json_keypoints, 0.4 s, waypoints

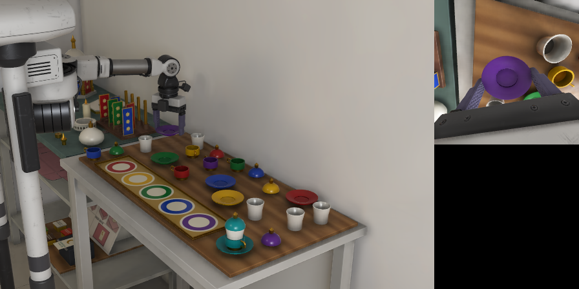R 761 300 833, 0 0 -100, 42 -91 0, 88. Base. Camera -272 -1380 1555, 55 75 -37, 81 -59 1
{"arm": {"points": [761.5, 299.9, 953.3, 738.5, 348.6, 833.2, 784.3, 251.0, 833.3]}, "base": [0.0, 0.0, 0.000]}

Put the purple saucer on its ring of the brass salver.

{"arm": {"points": [725.6, 219.9, 991.4, 702.5, 266.4, 871.4, 748.6, 173.2, 871.5]}, "base": [-0.2, 0.2, 0.000]}
